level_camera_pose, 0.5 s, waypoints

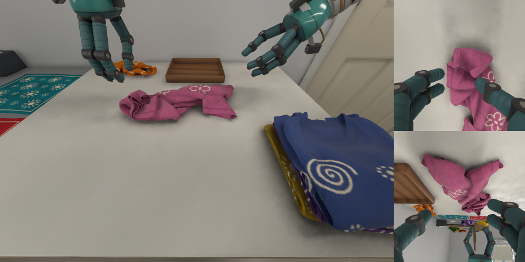R 136 120 375, -74 67 7, -2 7 -100, 75, tips 0 -47 145, 12 46 146, -12 46 146. L -164 120 310, -4 100 -1, 15 1 99, 41, tips 0 30 146, 12 -28 147, -12 -28 147. Base. Head 0 45. Camera 1047, 0 71 71, 100 0 0
R534530344426567507498507400075t500500500i500500500m500500500 L459530327496600499515501599041t500500500i500500500m500500500 B500500500 E500500

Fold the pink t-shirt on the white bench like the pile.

R534530344426567507498507400076 L465532325471596498559519579040t500499500
